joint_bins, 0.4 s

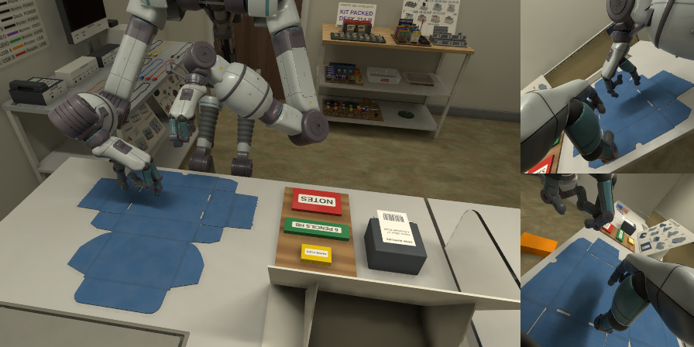R joints 59 17 -21 96 61 -98 -51, 694 -66 69, -1 0 -100, 5 100 0, 50, tips 21 10 154, 22 106 155, 8 55 93. L joints 55 24 -48 138 4 -110 54, 544 19 141, 9 1 -100, -100 0 -9, 26, tips 24 -26 134, 25 -90 135, 8 -55 93. Torso joints 433. Base. Camera 1353 363 681, -79 -11 -61, -16 99 3

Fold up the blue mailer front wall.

126 127 127 124 128 132 121 108 128 128 128 128 128 128 128 128 128 117 121 101 107 98 151 142 56 128 128 128 128 128 128 128 128 128 128 128 128 128
